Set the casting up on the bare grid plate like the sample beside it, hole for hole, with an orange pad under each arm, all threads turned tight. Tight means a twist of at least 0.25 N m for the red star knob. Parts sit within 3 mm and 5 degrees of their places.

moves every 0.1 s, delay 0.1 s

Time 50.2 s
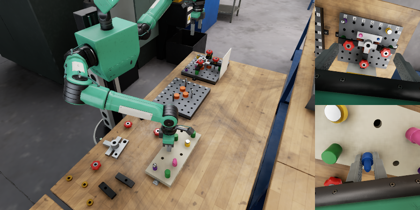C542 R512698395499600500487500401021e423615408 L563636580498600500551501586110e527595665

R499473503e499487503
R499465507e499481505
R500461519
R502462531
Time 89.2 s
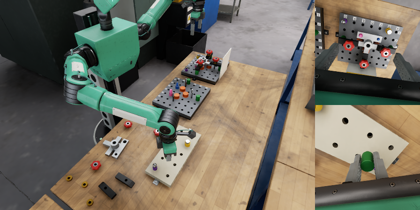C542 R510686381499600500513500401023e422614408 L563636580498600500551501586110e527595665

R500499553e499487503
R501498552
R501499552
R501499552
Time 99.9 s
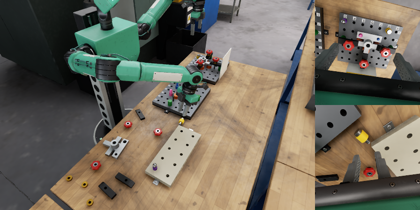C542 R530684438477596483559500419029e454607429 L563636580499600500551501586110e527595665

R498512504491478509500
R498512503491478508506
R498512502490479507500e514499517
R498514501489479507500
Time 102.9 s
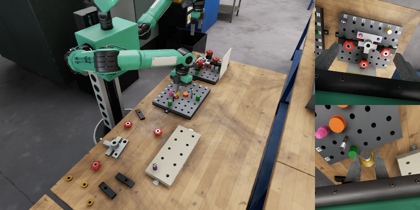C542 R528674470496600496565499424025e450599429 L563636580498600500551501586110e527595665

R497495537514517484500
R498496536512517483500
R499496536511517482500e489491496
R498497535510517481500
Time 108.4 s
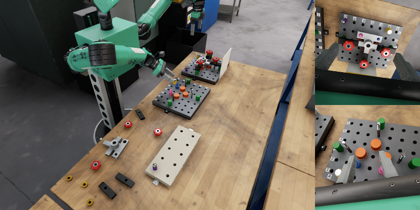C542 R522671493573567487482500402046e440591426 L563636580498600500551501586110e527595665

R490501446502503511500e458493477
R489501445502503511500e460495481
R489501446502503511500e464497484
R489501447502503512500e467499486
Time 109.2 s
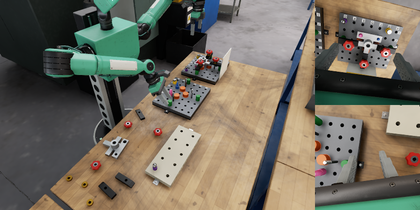C542 R512673446545588487472500404046e408591412 L563636580498600500551501586110e527595665

R489501447503503511500e485511491
R488500446503503511500e489511492
R489500448503503511500
R489500448503503511500
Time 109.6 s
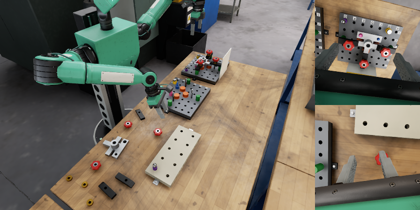C542 R506674422529595491468501405046e402596409 L563636580499600500551501586110e527595665

R489500448503503511500
R489500447503503511500
R489500447503503511500
R489501448503503509500e513509499
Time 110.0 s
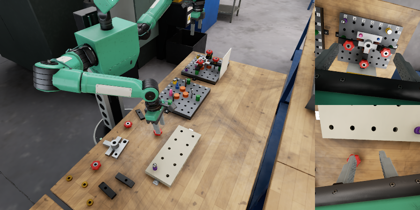C542 R501674399512599496463501407046e404601407 L563636580499600500551501586110e527595665

R490504447502502508500e515510500
R491510451501501506500e516514499
R492518454501501504500
R494522466500501502500
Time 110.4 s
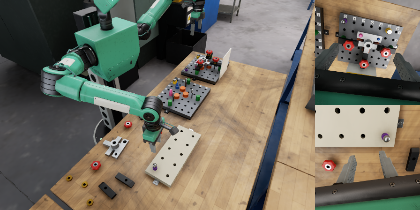C542 R496678377501600500461501408046e409607406 L563636580499600500551501586110e527595665

R496523481
R497517493
R498507498
hold
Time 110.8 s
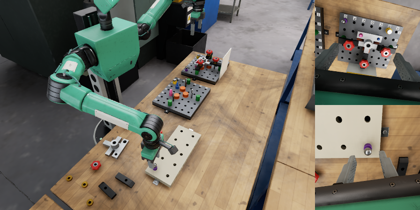C542 R495686369500600500460500408046e411612405 L563636580499600500551501586110e527595665

hold
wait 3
R500499501
hold
hold
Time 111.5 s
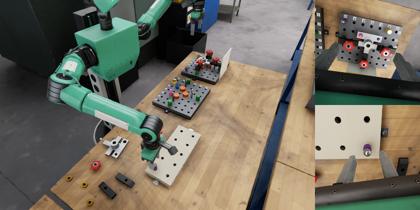C542 R495687369500600500460500408046e411612405 L563636580499600500551501586110e527595665

hold
R498505501500500501500
R498511501500500501487
R499516500
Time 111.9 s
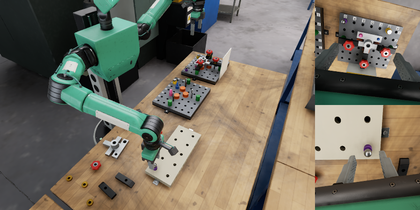C542 R495689369499600500460500408033e412613405 L563636580499600500551501586110e527595665

R499518500
R499518500
R499514500
R499509501
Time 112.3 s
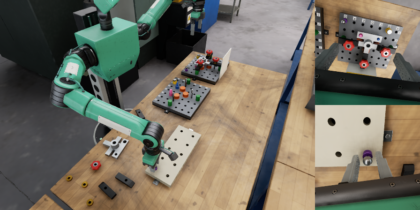C542 R495697369499600500460500408033e413616404 L563636580499600500551501586110e527595665

R499505501
R499502500
hold
hold
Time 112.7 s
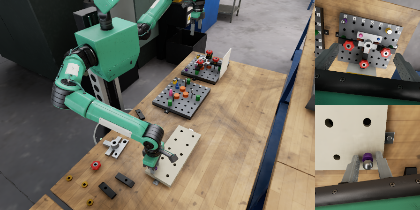C542 R495699369499600500460500408033e413617404 L563636580499600500551501586110e527595665

R499499501500500500467
hold
hold
hold
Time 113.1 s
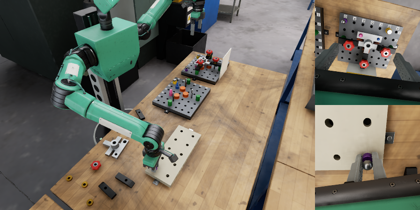C542 R495699369499600500460500408018e413617404 L563636580499600500551501586110e527595665

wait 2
R499492500
R499485501
R498477503
R498473509e498485503
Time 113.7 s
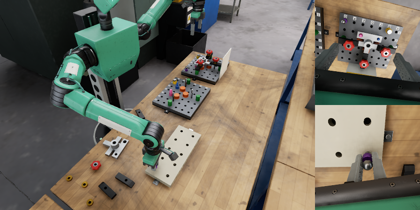C542 R495693370499600500460500408018e412615404 L563636580499600500551501586110e527595665

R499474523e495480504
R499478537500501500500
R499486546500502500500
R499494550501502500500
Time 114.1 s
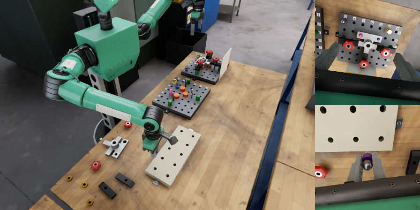C542 R496684384499600500459499409018e408606406 L563636580499600500551501586110e527595665

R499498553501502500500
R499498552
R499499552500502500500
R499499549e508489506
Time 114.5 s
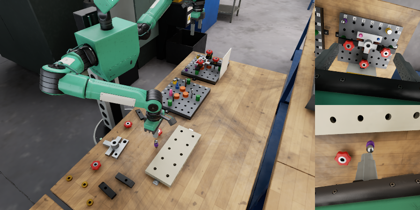C542 R496683407499600499456499410000e407601407 L563636580498600500551501586110e527595665

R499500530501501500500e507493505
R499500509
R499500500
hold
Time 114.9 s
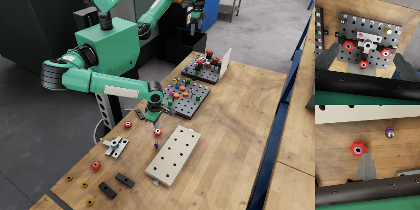C542 R497683415499600500455500410000e409599409 L563636580498600500551501586110e527595665

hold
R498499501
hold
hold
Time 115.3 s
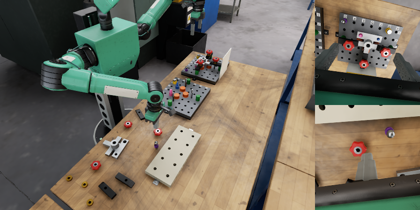C542 R497683415499600500456500410000e409599409 L563636580499600500551501586110e527595665

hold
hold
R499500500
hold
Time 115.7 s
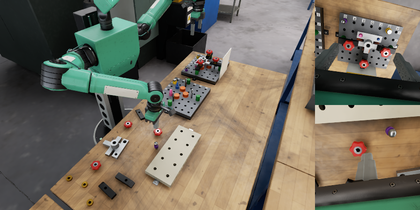C542 R497684415499600500456500410000e409599409 L563636580499600500551501586110e527595665

R499499499500500500515
R499500490500502500500
R499501480500504500536
R498503471500507499500e496515493
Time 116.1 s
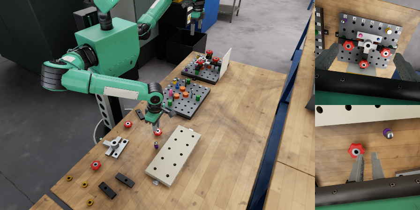C542 R497684411499600500453500412036e408600408 L563636580498600500551501586110e527595665

R498505466500509499510e495521491
R498508471500507500500
R499509483500503500500
R499506493
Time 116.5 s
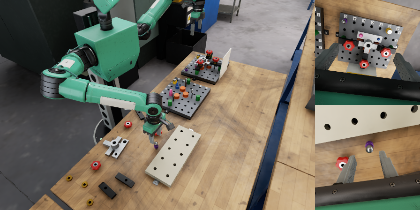C542 R496687399499600501445500417046e407607406 L563636580499600500551501586110e527595665

hold
R499499500
hold
R499500500
R499505501499501500500
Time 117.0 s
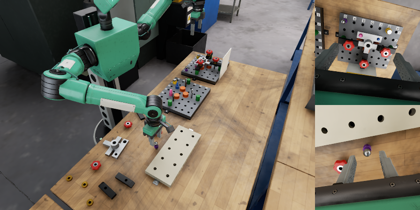C542 R496688398500600501445500417046e407607405 L563636580499600500551501586110e527595665

R498510501499501500487
R498515501
R499518500
R499518500
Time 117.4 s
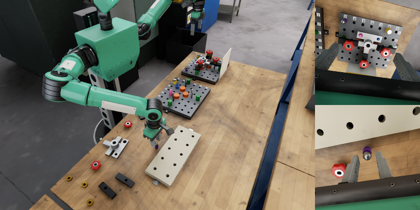C542 R496695399499600500444499417033e408610405 L563636580499600500551501586110e527595665

R499515500
R499509500
R499505500
hold
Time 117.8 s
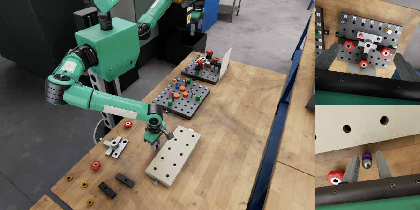C542 R496700399499600500444499417033e409612404 L563636580499600500551501586110e527595665

R499500501
R499499500500500499467
R499499500
hold
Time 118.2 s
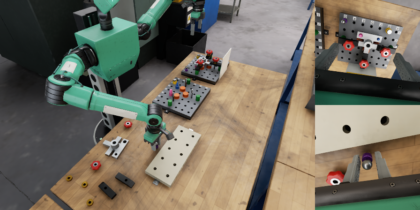C542 R496700399500600500444500417019e408612404 L563636580499600500551501586110e527595665

hold
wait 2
R499493500
R499486501
R498478504
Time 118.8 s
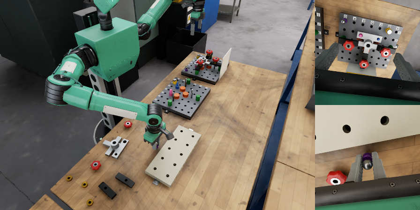C542 R496698399500600500444500417019e408611404 L563636580498600500551501586110e527595665

R498473510e499485504
R499475524
R499482539
R499490548
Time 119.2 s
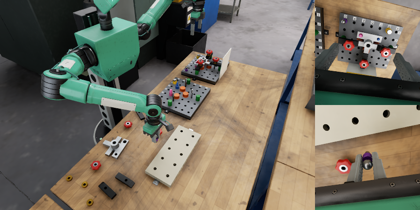C542 R496688406500600500444500417019e407605406 L563636580499600500551501586110e527595665

R499495552
R499498552
R499499552e517489509
R499500552
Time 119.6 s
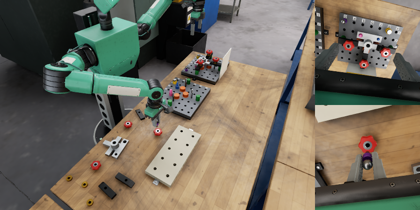C542 R497686429500600499444500417019e412600409 L563636580498600500551501586110e527595665

R499499553
R499499553
R499499552
R499499552e526490517
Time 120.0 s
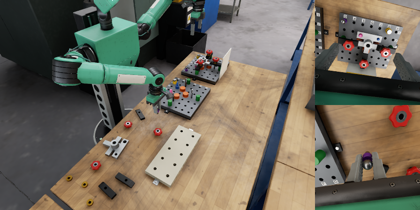C542 R498686452500600499444500417019e422596414 L563636580498600500551501586110e527595665

R499499551e527490519
R498500549e528493519
R498503543e526496518
R499507529
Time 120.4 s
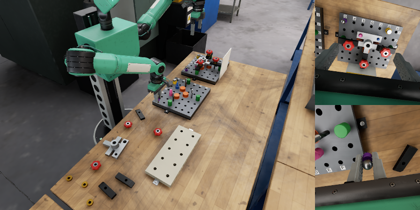C542 R499687474500600499444500417019e435592423 L563636580498600500551501586110e527595665

R499510514
R498508505
R498504501
R499501500
